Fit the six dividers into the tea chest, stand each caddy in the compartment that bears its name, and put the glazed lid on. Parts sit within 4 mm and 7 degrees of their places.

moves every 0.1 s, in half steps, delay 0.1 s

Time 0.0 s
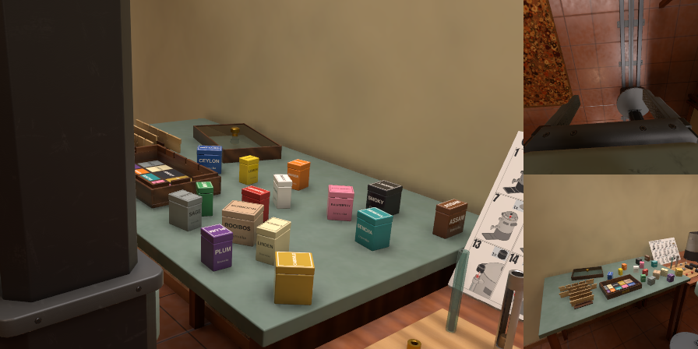C517 R309544455500600500578500562110e387451424

hold
B501500498
B502500494
B504500487
B506500480
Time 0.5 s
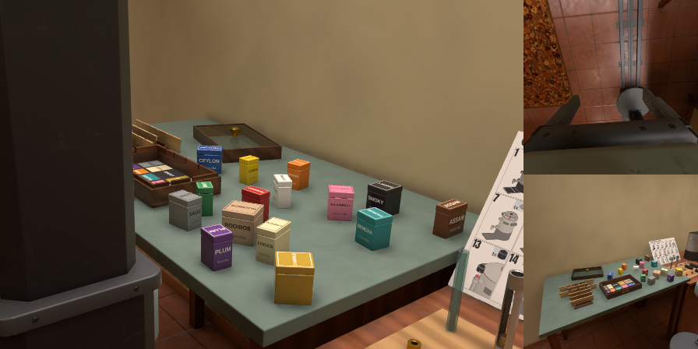C517 R309544457500600500579500561110e387451425

B508500474
B510500468
B512501462
B515501456
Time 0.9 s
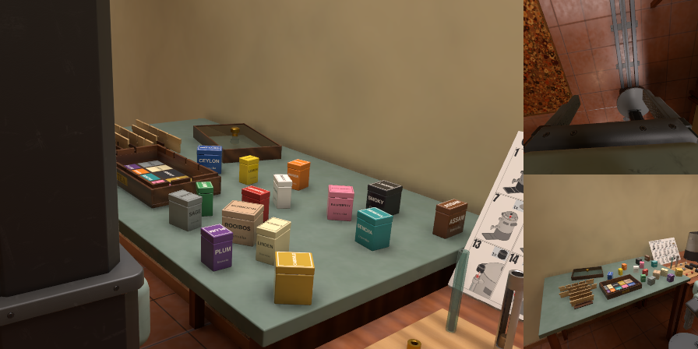C517 R313544469500600500583500555110e388451431

B517501451
B519503445
B521504441
B523505436
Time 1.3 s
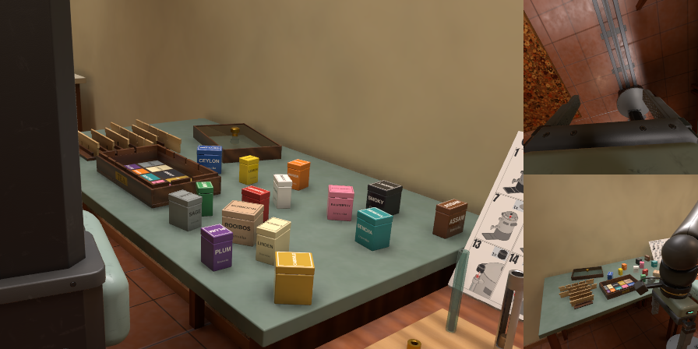C517 R323544495500600500592500540110e390451444

B525507433
B526509429
B527511426
B528513423
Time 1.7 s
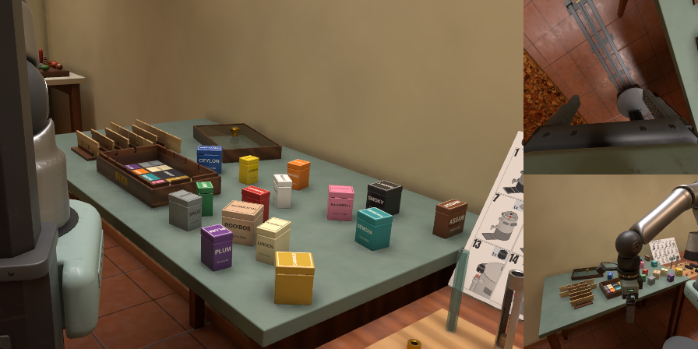C517 R337544522500600500597500522110e394451460

B529515421
B529518419
B528520419
B527522418
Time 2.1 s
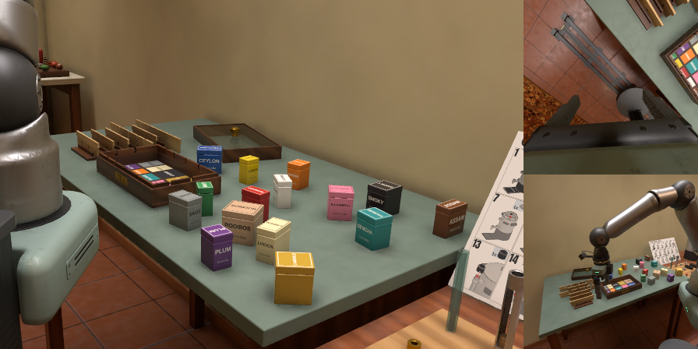C517 R363544554500600500600500495110e400451477

B525524417
B524525418
B522525419
B519526420
